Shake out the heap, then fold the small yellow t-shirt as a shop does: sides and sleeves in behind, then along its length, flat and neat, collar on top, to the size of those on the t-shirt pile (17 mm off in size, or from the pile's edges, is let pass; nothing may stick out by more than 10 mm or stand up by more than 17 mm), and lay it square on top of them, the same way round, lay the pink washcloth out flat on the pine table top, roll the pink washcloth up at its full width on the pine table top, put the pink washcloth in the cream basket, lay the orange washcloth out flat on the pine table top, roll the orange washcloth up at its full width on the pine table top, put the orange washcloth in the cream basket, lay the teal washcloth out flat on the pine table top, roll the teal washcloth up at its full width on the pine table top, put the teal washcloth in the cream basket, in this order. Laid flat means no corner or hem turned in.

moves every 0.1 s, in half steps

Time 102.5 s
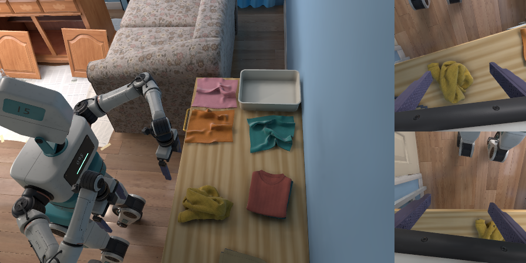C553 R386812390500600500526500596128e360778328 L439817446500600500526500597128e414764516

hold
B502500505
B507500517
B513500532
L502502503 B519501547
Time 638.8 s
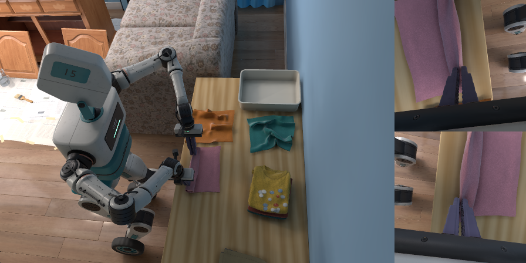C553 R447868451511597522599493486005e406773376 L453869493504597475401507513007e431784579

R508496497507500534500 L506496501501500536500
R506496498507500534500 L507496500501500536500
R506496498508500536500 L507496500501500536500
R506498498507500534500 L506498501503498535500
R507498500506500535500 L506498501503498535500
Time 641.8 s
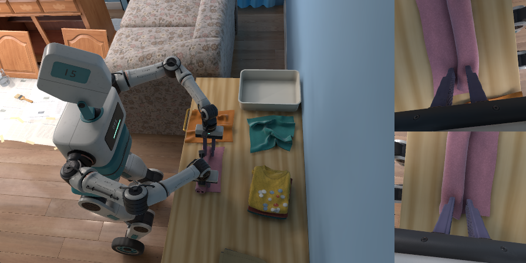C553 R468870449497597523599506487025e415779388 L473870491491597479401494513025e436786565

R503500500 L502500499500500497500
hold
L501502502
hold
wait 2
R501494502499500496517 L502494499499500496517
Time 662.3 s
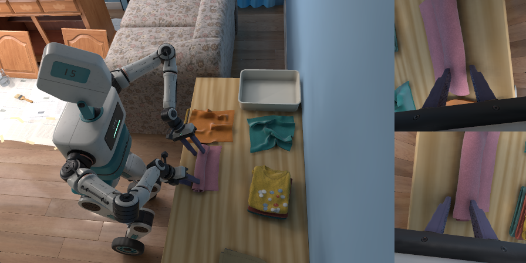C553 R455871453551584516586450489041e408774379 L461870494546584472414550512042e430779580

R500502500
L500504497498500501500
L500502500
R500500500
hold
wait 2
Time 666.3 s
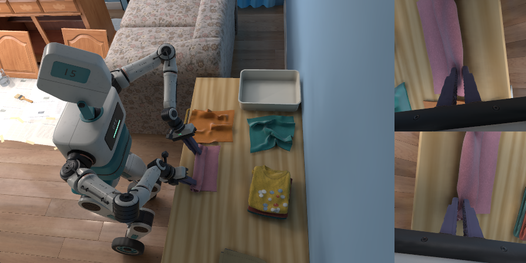C553 R453871453547587516588454488011e408774379 L459871494542587472412546512012e430778580

R474494501502500523500e493482497 L473494504503500525504
R474492501502500530504e493490493 L473492504504498529500
R484490502504500534500 L483492504504498534500
R494492499506500535500 L496492501504500537500
R504492499506500535500 L503492500504502537504
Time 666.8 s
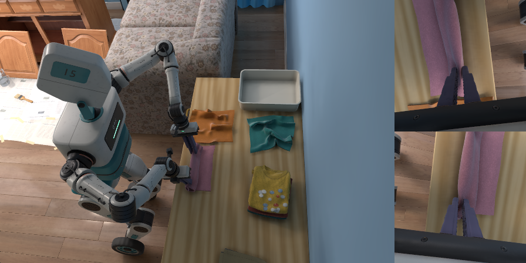C553 R448869453522595520597480487010e407771378 L454869495516595475403520513011e429773579

R506492498506500535504 L506492501501500536500e508502484
R506494498508502536500 L506494501501500536500
R507496500508502536500 L506494501501500536500
R507498500508500536500 L504496499502500538500
R506498498507500537500 L507496500502500538500
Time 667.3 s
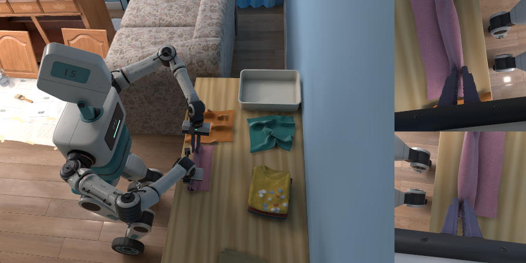C553 R450867453490596527598514486009e411777381 L456867495483596476402486513010e433777573

R506498498506500535500 L507496500501498536500
R507498500506502535500 L507496500501498536500
R509498499506502535504 L507498500503500535500
R510498497507502534500 L510498500503500535504
R516498498504500527500 L514500500503498528500
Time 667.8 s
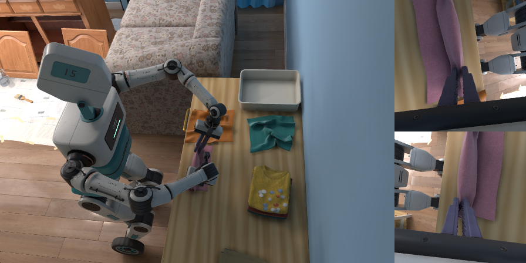C553 R452866453462586533589544487008e418788393 L458866495454586478411456512010e438787559

R520500498503500518500 L519500499503498518500
R523500498499500506500 L522500499502500506500
R528502497497500495500 L526502499502502496500
R529504496495498489500 L529504499502502489500
R532504497495498486500 L529504499502502486500
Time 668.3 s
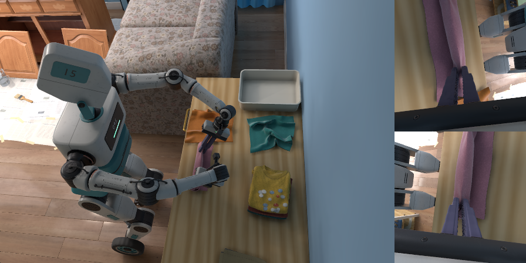C553 R459866452455583533585551488008e421792403 L464866494448582479415449512010e439791549

R532506497496500483500 L528506497502502482500
R532508497493498480500 L529508499501502477500
R531510495490498473500 L529508499499500471500
R528510497491500467500 L526510499500500466500
R522510497494500467500e485462459 L520510498500500466500e491462543
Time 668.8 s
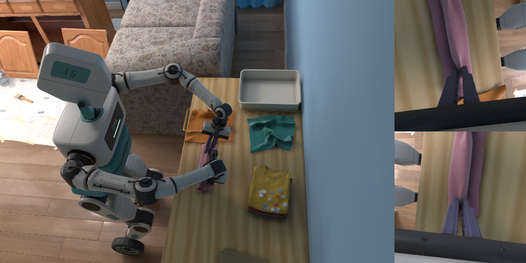C553 R466868452471592528593534487008e420787400 L471868494465591480407466512010e439786555

R517510496493498470500 L516510498499500471500
R512508496495500476500 L513510501498500477500
R509508499496500483500 L508508501500500483500
R506506498499500491500 L506506501500500490500
hold
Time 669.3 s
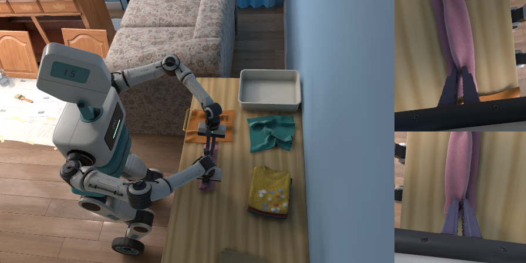C553 R470869451492597523598512487008e418781394 L474869493486597479401489513010e437780561

hold
hold
R504504499498500497517
R509502499497500492500
R512502499499500491500
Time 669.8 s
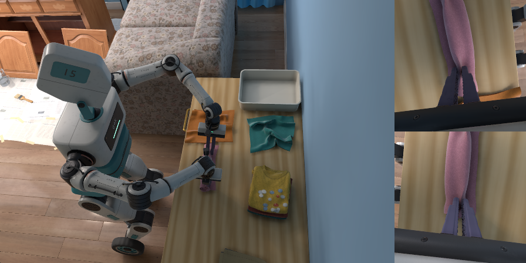C553 R471869451494597523599509487008e417780393 L474869493486597479401489513010e437780561

R512502499499500491500 L501506502
hold
R503500500
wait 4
R500502500
R500500500
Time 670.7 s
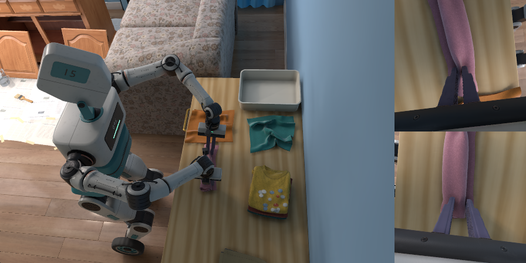C553 R472869451498597522599505487025e417779393 L474869493486597479401489513010e437780561

R500488500500500493500
R503476500500500486500
R503470500499500481500
R500470500498500484500
R500482500499500491500
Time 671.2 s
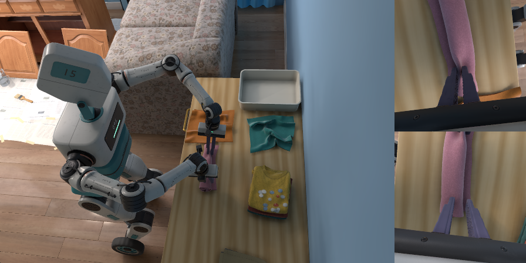C553 R472863451510597521599493487025e414773388 L474869493486597479401489513010e437780561

hold
hold
hold
hold
R497500500499500496517
R493500500499500488500
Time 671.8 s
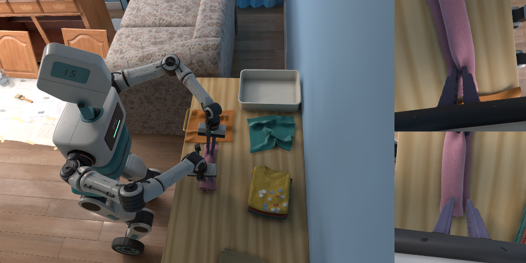C553 R472862451512597521599490487025e413772387 L474869493486597479401489513010e437780561

R488498501497500482500
R484496502498500480500
R480494502498500477500
R477496502497500475500
R476496505497500475500e486490483
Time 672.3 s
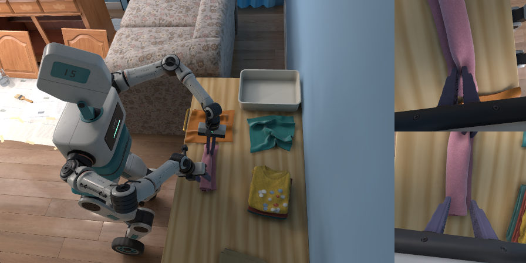C553 R467861452532593519594470487042e409765383 L474869493486597479401489513010e437780561

R481496504497500478500e490502483
R487496502497500482500
R491498501498500487500
R494498502
hold
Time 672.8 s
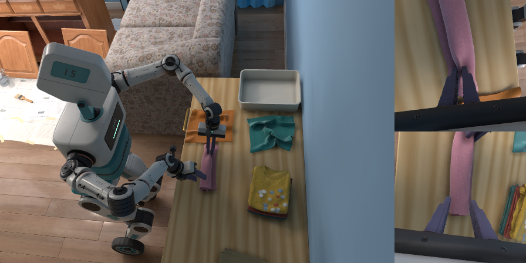C553 R463860452546587517589456488042e407765380 L474869493486597479401489513010e437780561

hold
hold
hold
R500508500500500497500
R500514500499500496500
R500522500498500494500
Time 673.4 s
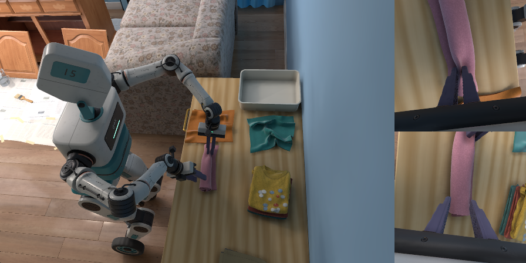C553 R463862452547587517588454488042e407766380 L474869493486597479401489513010e437780561

R500528500499500491500
R502532499
R504532499500500497500
R506526501e509514509
R503518500
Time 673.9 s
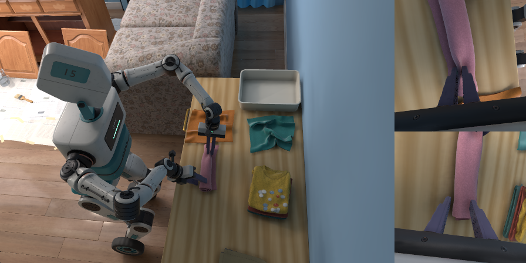C553 R464869452551584516586450488042e409773381 L474869493486597479401489513010e437780561

R502508499
hold
hold
hold
L504504502500500497517
L508504501500500493500
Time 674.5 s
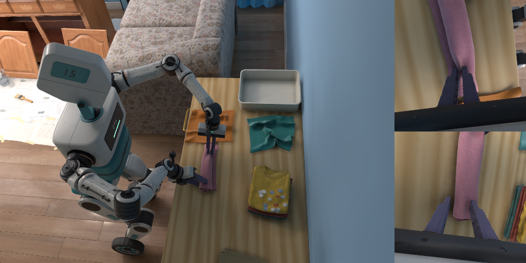C553 R464870452551584516586450488042e410773381 L474869493487597479401489513010e437780562

L512504499499500491500
L512502499500502493500
hold
L503500500
hold
hold
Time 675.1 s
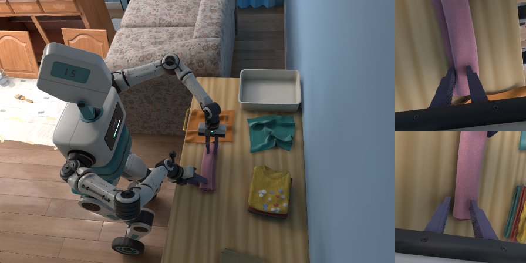C553 R464870452551584516586450488042e410773381 L476869493491597479401494514027e437779562

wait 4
L500502500
hold
hold
hold
L500488500499500491500
L502474499497498482500
R500500500 L502466499496498481500
L500468500497500482500
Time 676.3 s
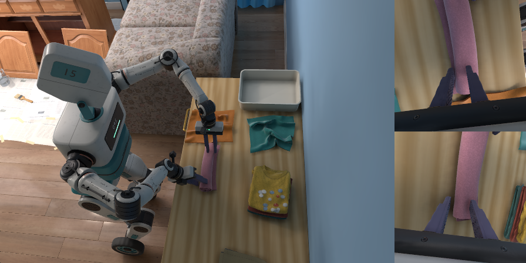C553 R464870452551584516586450488042e410773381 L477865493501597477401504513027e435775567

L499482498
L499494498500500497500
hold
hold
L496500501499500496515
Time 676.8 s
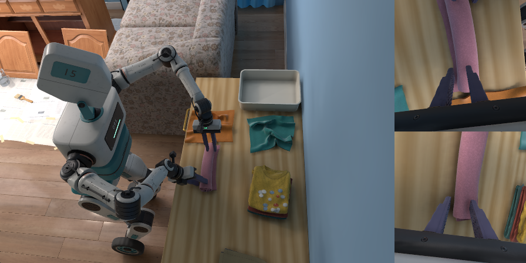C553 R464870452551584516586450488042e410773381 L477862493506597477401509513027e434772568

L491500501497500490500
L488498504498500484500
L485496503498500480500
L480496502498500477500
L476496505497500475500
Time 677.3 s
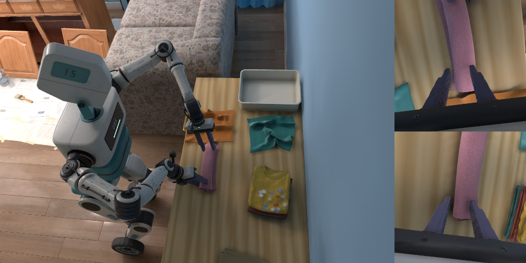C553 R464870452551584516586450488042e410773381 L473862494522594475404526513042e431767573

L478494503495500476500e485498528
L481494501497500478500e490508524
L486496500497500482500
L490498500499500488500
L494498502499500496500
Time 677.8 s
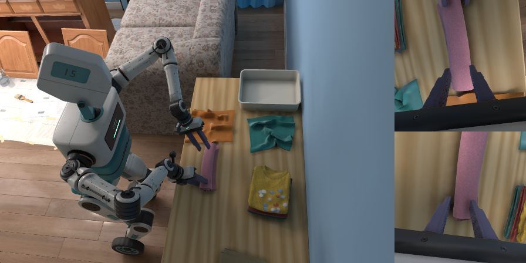C553 R464870452551584516586450488042e410773381 L468860494539588472411543512042e428768579

L498500501
hold
hold
L500506500500500497500
L500514500500500493500
